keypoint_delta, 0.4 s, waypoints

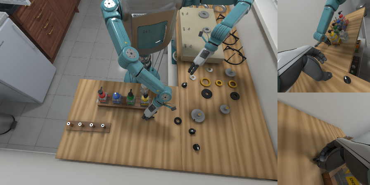R 76 871 240, 0 100 0, -83 0 -56, 19, tips 16 31 123, 24 65 125, 6 64 125. L 329 666 471, 0 100 0, 60 0 80, 42, tips 15 -18 125, 24 -75 125, 7 -75 126. Base. Camera 893, 1 90 43, 100 -1 0

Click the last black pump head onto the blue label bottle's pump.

R500452500488501491513500508t502523492i498487496m500488495 L500500500497500497503500504i500500500m500500500 B500500500
